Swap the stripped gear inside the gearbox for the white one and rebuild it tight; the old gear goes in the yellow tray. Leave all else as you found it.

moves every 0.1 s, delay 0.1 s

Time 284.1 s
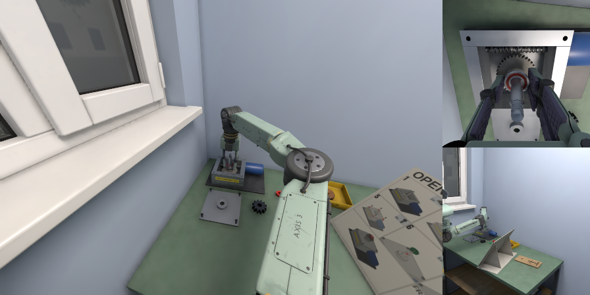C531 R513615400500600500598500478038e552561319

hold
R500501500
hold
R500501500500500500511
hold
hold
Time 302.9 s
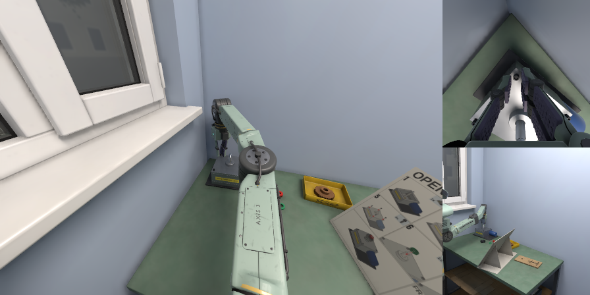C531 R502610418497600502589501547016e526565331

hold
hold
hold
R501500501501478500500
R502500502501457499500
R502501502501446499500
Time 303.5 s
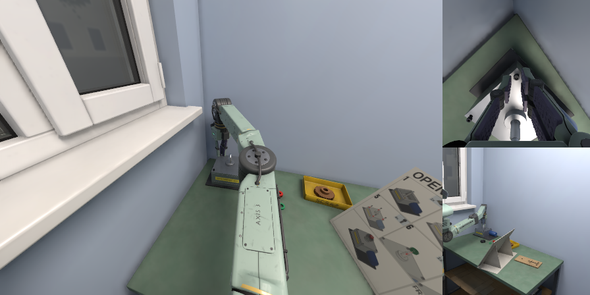C531 R502610418497600502577501564016e526565331

R501501502501447499500
R502500503502447499500
R501499503502447499500
R499500503502445499500
R499500503501446498500
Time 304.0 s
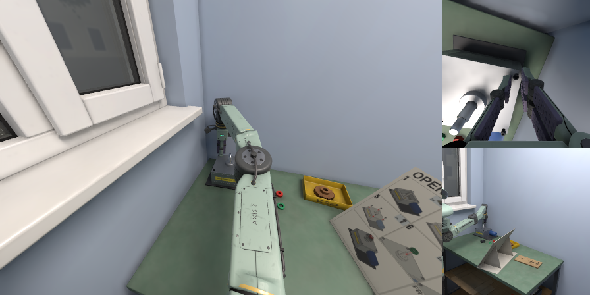C531 R503610420497600502492498600016e523566332

R499500503501445498500
R498500503502446498500
R498500502502446499500
R498500501501446499500
R497500501501447499500
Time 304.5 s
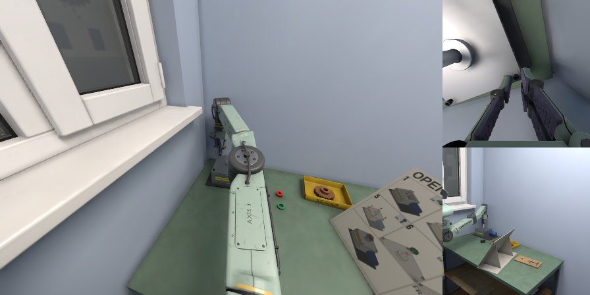C531 R502610421497600502413497549016e519566332

R496500501502449499491
R499499501501467499500
R500499500500485499500
hold
hold
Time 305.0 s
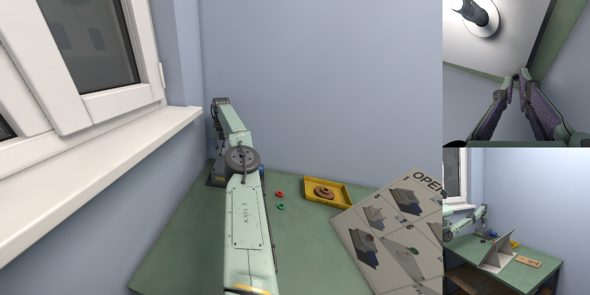C531 R501610421498600502400498491010e516566333

hold
hold
R501500500500522501500
R503500499499543501500
R503500499499554501500
R503500498498554501500
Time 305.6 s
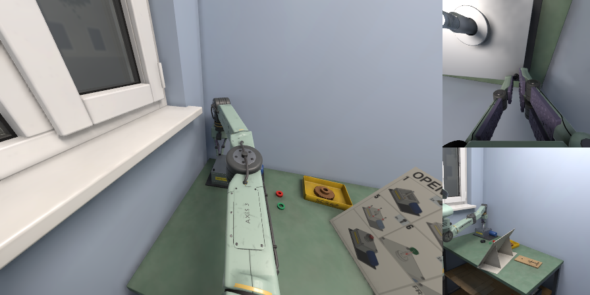C531 R501610421497600502402497520009e517566332

R502500498499554501500
R502500498498555502500
R501500497499554502500
R501500497499554501500
R500500497498554501500
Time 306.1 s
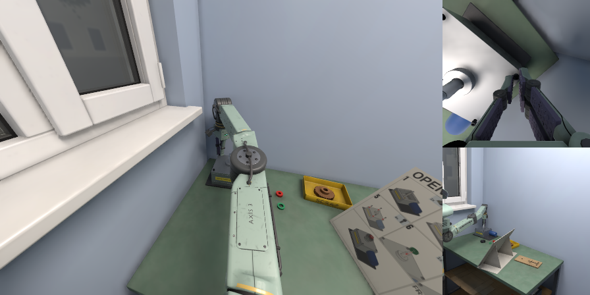C531 R503610420497600502462497592009e521566332

R500500497498554502500
R499500497499554502500
R498500498499553501500
R498500498498554501500
R498500499498551501507
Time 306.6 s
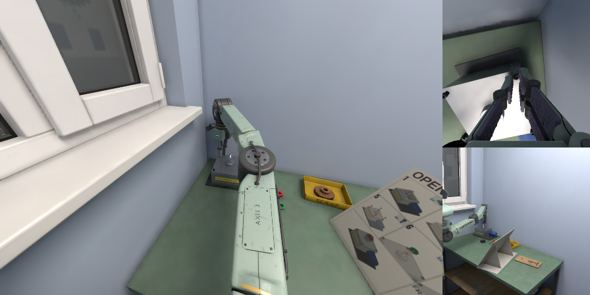C531 R502610419497600502555500584009e525566331

R498500499499533501500
R499500500500514501500
R500500500500504500500
R500500500500501500500
hold
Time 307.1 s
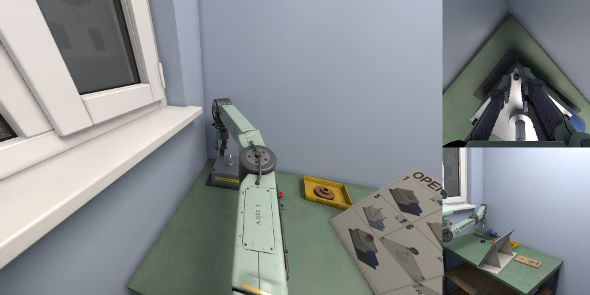C531 R502610418497600502589502546016e526565331

hold
R502500501501478500500
R502500501501456499500
R502500502501446498500
R501500503501446499500
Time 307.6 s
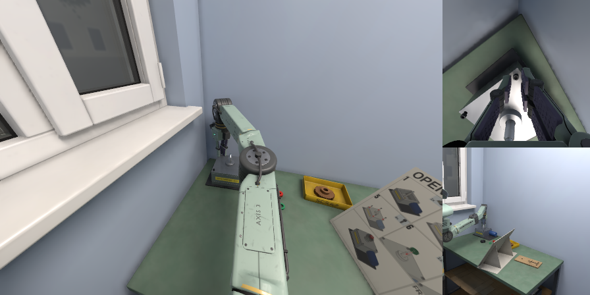C531 R502610419497600503578501563016e526566331

R501500503501446499500
R501500503502446499500
R499500503502445499500
R500500503502445498500
R499500502502446498500
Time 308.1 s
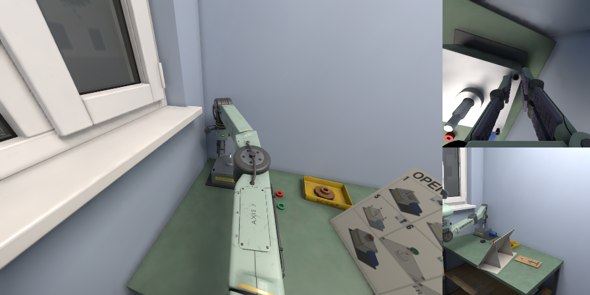C531 R503610420497600502482497598016e522566332

R499500502502446499500
R498500502501446499500
R497500502501446498500
R496500501501446498500
R497500501502449499491
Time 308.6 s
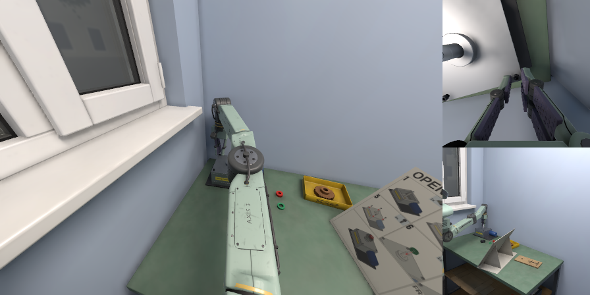C531 R502610421497600502409497540016e518566332

R498500501501467499500
R500500500500486500500
R499500500500496500500
hold
hold
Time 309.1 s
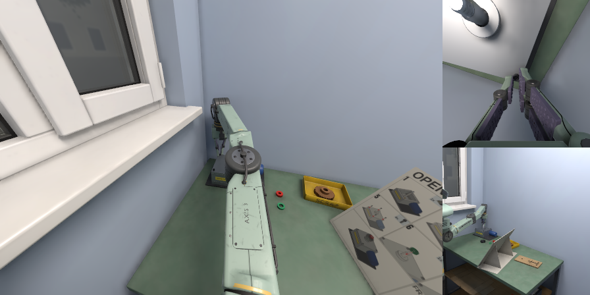C531 R501610421497600502400498491008e517567333

hold
R500500500
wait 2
R501500500500522500500
R503500500499544501500
R503500499499553502500
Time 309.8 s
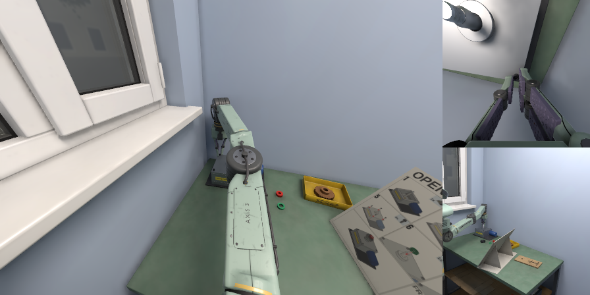C531 R501610421498600503401498511008e517566332

R503500499498554502500
R502500498498554501500
R502500498498554501500
R501500497499554501500
R501500497499554501500
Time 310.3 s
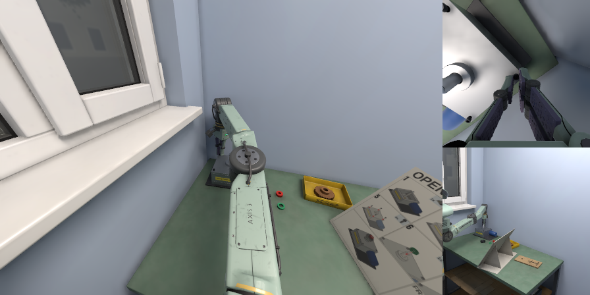C531 R502610420497600502453497588008e520566332

R500500497499554501500
R500500497498555502500
R499500497498554502500
R498500498499555501500
R498500498499555501500
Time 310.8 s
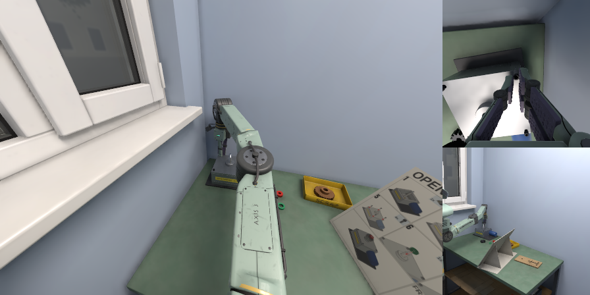C531 R502610419497600502547500588008e524566331

R498500499499551502508
R498500499499533501500
R499500500500515500500
hold
hold
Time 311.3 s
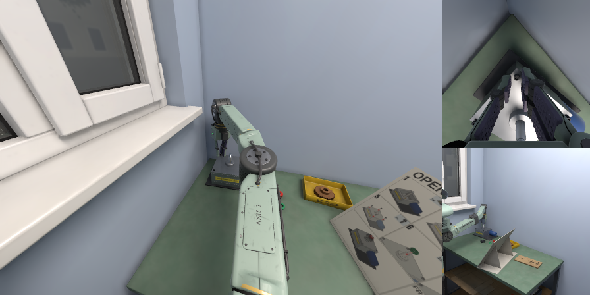C531 R502610418497600503588501547016e526565331

hold
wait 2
R501500501500478500500
R502500502501457499500
R502501502501446499500
R502501502501446499500
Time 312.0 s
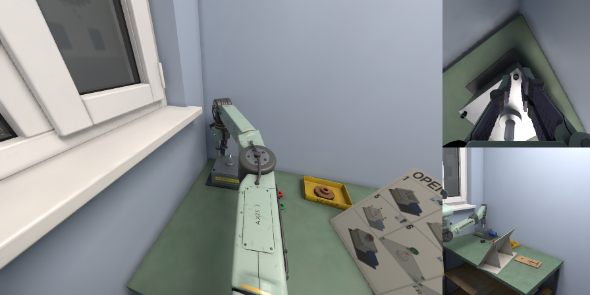C531 R502610419497600502577501563016e525566331

R501500503501446499500
R501499503502446498500
R499500503502445498500
R499500503502446499500
R499500503501447499500
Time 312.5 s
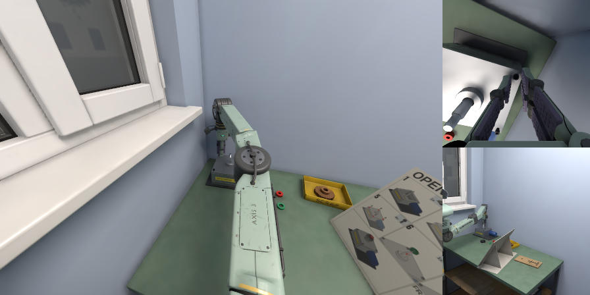C531 R503610420497600502481497598016e522566332

R499500502501447498500
R497500502502445498500
R498500502502445499500
R498499501501445499500
R497500500501450499491
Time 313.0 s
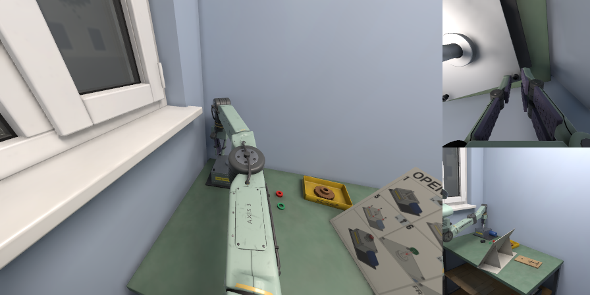C531 R502610421497600503408497540016e519566332

R497500500501466499500
R500500501501486499500
hold
hold
R500500500500500500500
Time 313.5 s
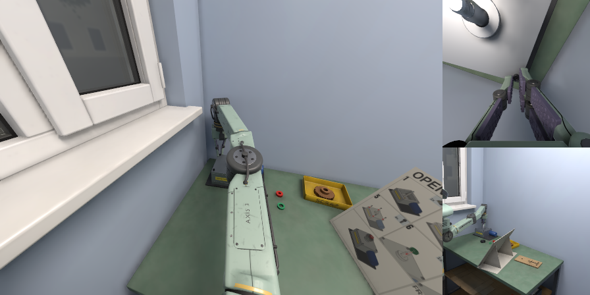C531 R501610421498600502400498491009e518567333

hold
hold
R501500500500522501500
R503500500499544501500
R503500500498554501500
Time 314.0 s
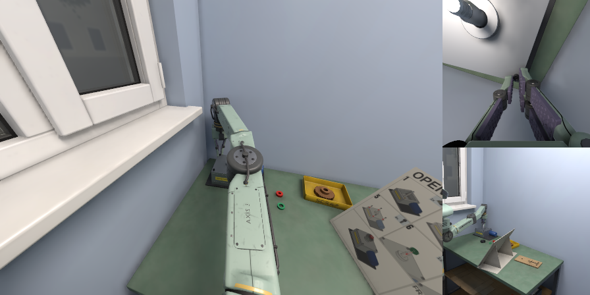C531 R501610421498600503400498501009e518567332

R503500499498554501500
R502500499499553501500
R502500498499554501500
R502500498499554501500
R501500497499555502500
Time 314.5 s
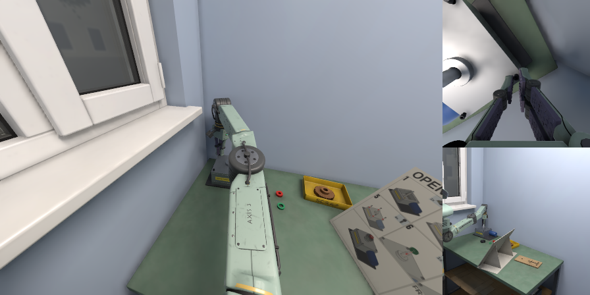C531 R502610421498600502444497583009e520566332

R501500497499554502500
R500500497499554501500
R499500497498554501500
R499500498498554502500
R498500498499554502500
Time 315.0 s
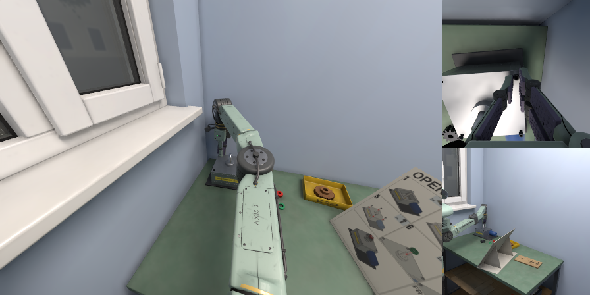C531 R503610419498600502529498596009e525566331

R498500498499551501507
R499500499499533501500
R499500500499514500500
hold
R499500500500501500500
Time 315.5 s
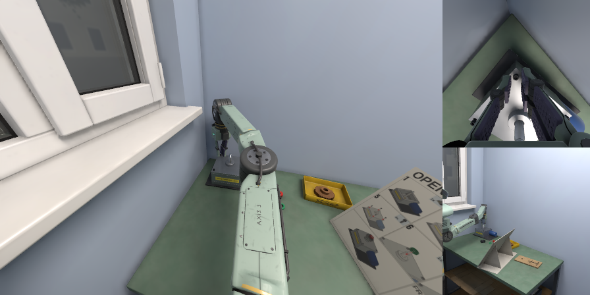C531 R502610418497600502588501547016e526565331

hold
hold
R501500501500478500500
R502500501501456499500
R502500502502446499500
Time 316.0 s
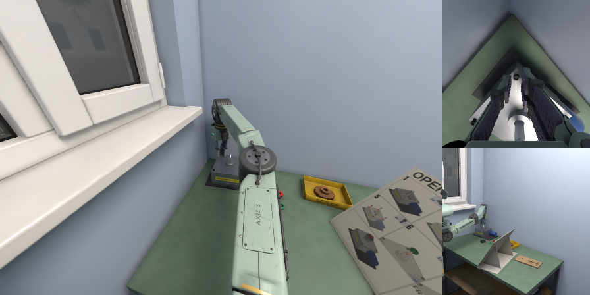C531 R502610418497600502583501555016e526566331

R502500502502446499500
R501500503501445498500
R501500503501445498500
R500500503501446499500
R499500503502446499500
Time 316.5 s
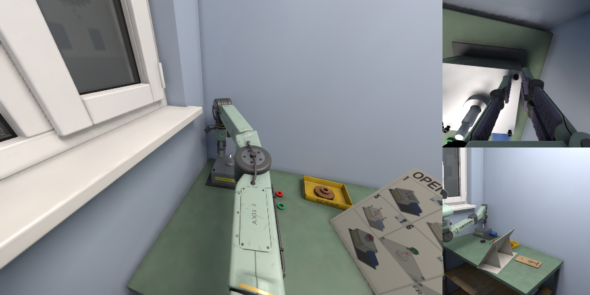C531 R503610420497600502502498600016e522566332

R499500503502446499500
R498500503502446498500
R498500502501446498500
R498500501501447499500
R497500501501447499500
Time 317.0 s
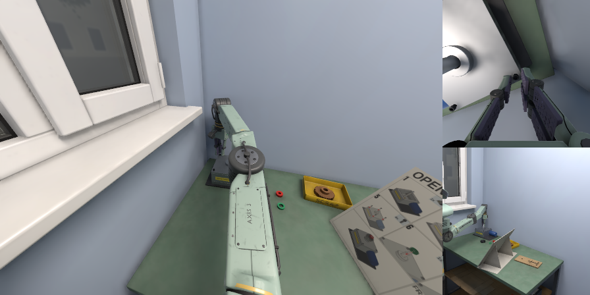C531 R502610421498600502417497556016e518566332

R497500501502448499491
R498500501501466499500
R500500500501485500500
hold
R500500500500500500500
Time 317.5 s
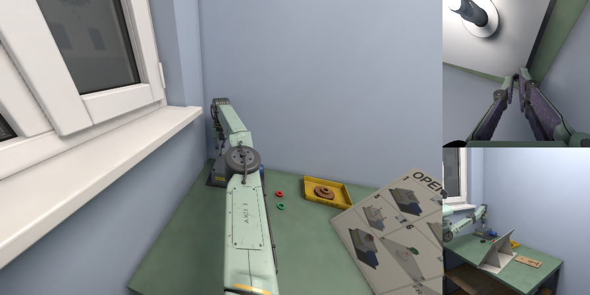C531 R501610421498600502400498492009e517567333

hold
hold
R501500500499522500500
R503500500499543501500
R503500499499553501500
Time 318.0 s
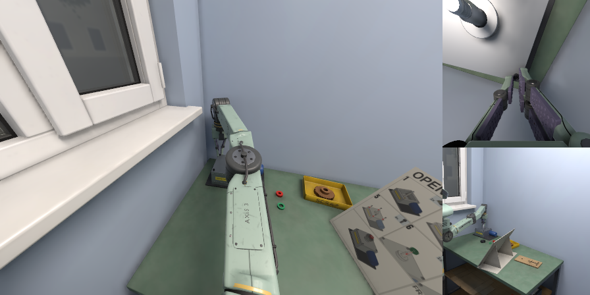C531 R501610421498600502400498502008e516567333

R503500498499555501500
R502500498499555501500
R502500498499553502500
R501500497498554502500
R501500497498555502500
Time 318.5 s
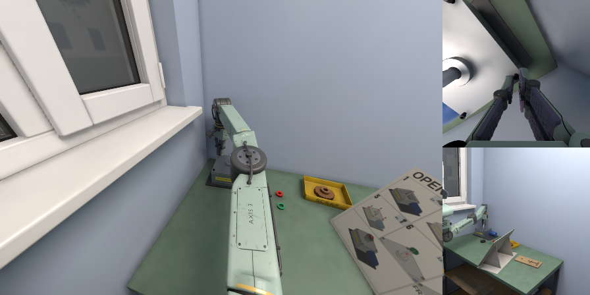C531 R502610421498600503444497583008e521566332

R500500497498554501500
R499500497499554501500
R499500497499554501500
R498500498499554502500
R498500498499554502500
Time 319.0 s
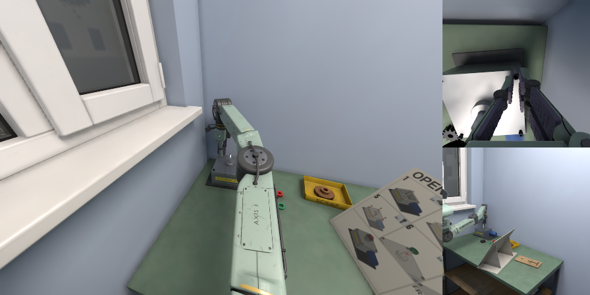C531 R503610419497600502529499596008e525566331

R498500499499551501508
R498500500499533501500
R499501500499515501500
hold
hold
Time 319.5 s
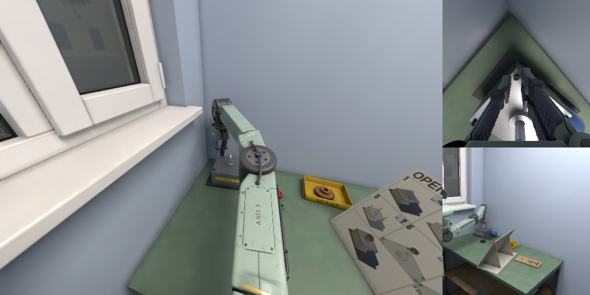C531 R502610418497600502588502547016e526565331

hold
R501500501501478499500
R502500502501457499500
R502500502501447499500
R501500502501446499500
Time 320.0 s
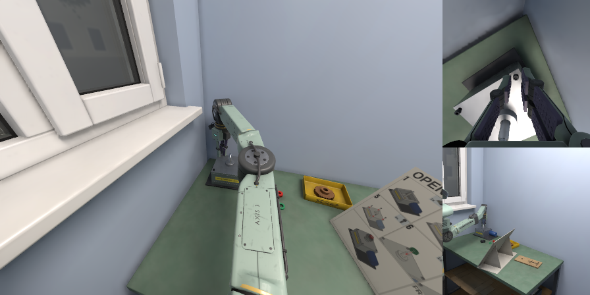C531 R502610419497600502564501577016e525566331

R501500502502447499500
R501500503502446499500
R501500503502446498500
R499499503502446498500
R498499503501446499500
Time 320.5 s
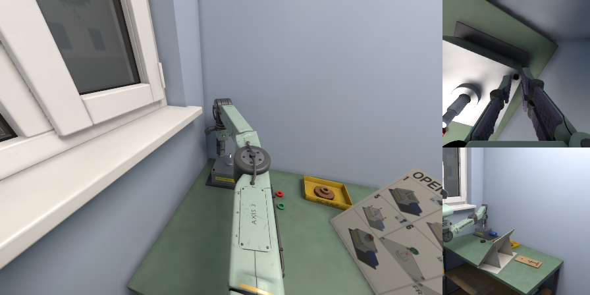C531 R503610420497600502472497596016e522566332

R498500503501446499500
R497501502502445498500
R498500502502446498500
R498499501501446499500
R497499501501449499491
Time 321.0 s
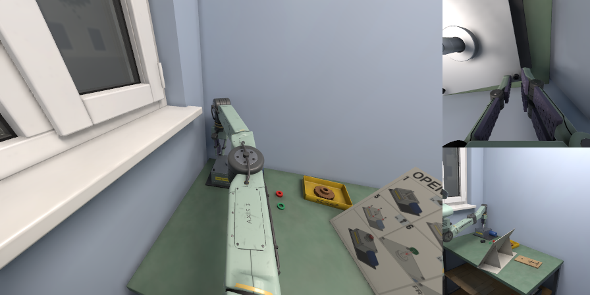C531 R502610421498600502405497531016e518567332

R498500500501467499500
R500500500501485499500
hold
R500500500
R500500500500500500500
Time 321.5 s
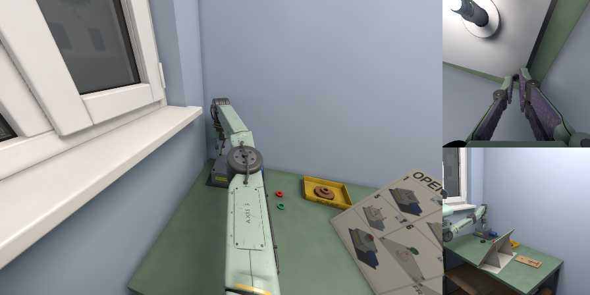C531 R501610421498600503400498491009e518567332

hold
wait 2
R501500500499522501500
R503500500499543501500
R503500499499553501500
R503500499499554501500
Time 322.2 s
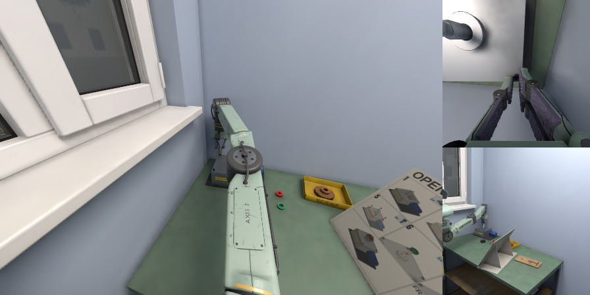C531 R502610421498600502405497530009e518567332

R502500498498554502500
R502500498498554502500
R502500497499554501500
R501500497499554501500
R500500497499554501500
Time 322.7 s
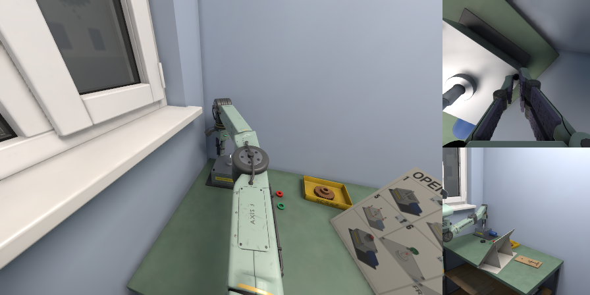C531 R503610420498600502471497596009e521566332

R500500497498555502500
R499500497498555502500
R499500498498554501500
R498500498498555501500
R498500498499551501507
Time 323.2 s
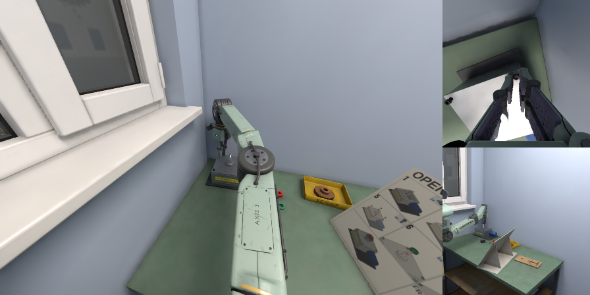C531 R502610419497600502555500583009e525566331

R499500499500533501500
R499500500500514500500
hold
hold
hold
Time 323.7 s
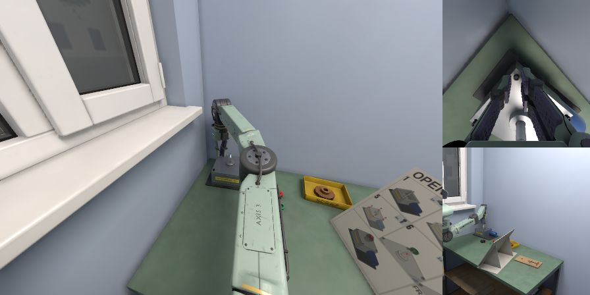C531 R502610418497600503589501546016e526565331

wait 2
R501500501500479500500
R502500501501457499500
R502500502501446499500
R502500502501445499500
R501500503501446499500
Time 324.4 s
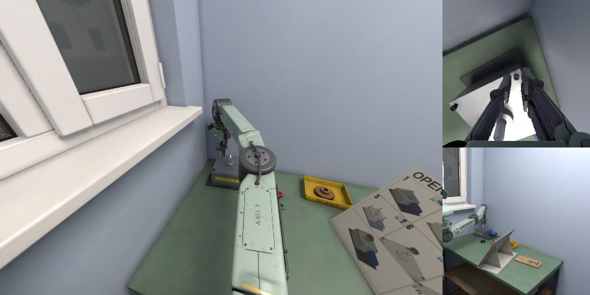C531 R502610419497600502556500583016e525566331

R501500503502447499500
R500500503502446499500
R499500503502445498500
R498500503501445498500
R499500503501446498500
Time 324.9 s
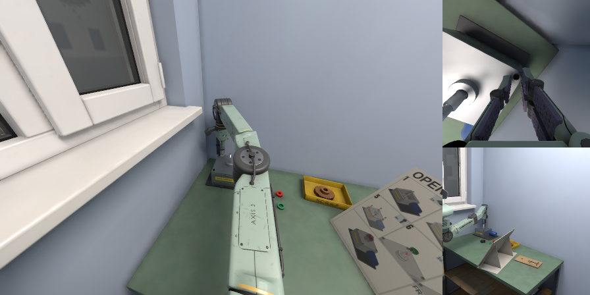C531 R503610420497600502472497596016e522566332

R498500502502446499500
R498500502502445499500
R497499501501446499500
R497500500501449498491
R498500500501467499500
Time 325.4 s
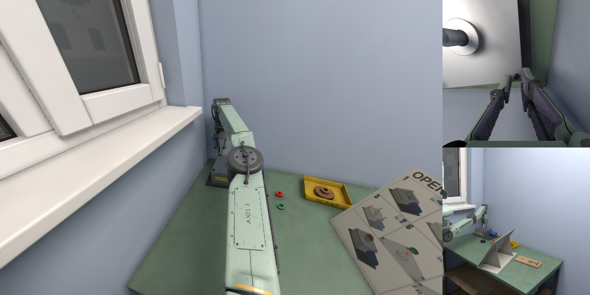C531 R501610421497600502402497522016e517567333

R500500500501485500500
hold
hold
hold
hold
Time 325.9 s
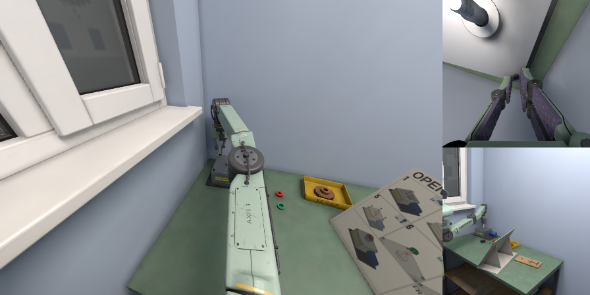C531 R501610421497600503400498491014e518567332

hold
hold
R501500500499522500500
R503500500499543501500
R503500500499553501500
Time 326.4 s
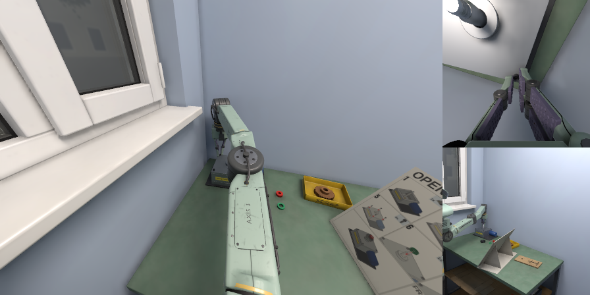C531 R501610421498600502400498502008e518567332

R503500499499554502500
R502500498498554502500
R502500498498554501500
R502500498498554501500
R501500497499554501500
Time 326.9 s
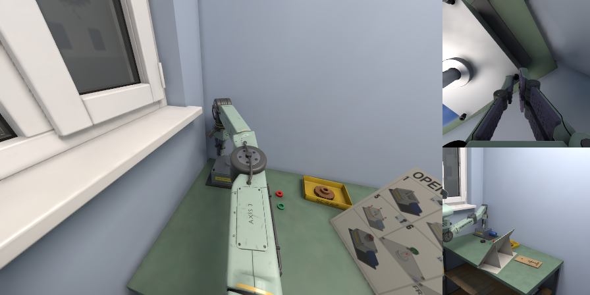C531 R502610420497600502445497584008e520566332

R500500497499555501500
R500500497499554501500
R499500497499553502500
R499500498499554502500
R498500498498553502500
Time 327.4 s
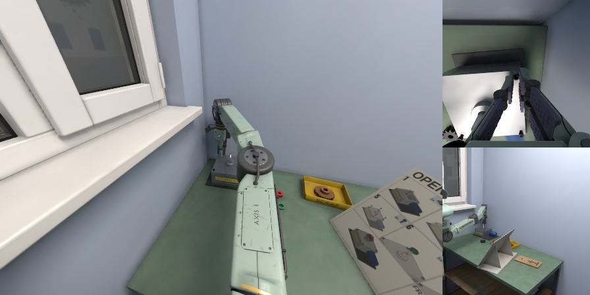C531 R502610419497600503539499592008e525566331

R498500498498552501508
R498500499499534501500
R499500500500514500500
R500500500500504500500
hold
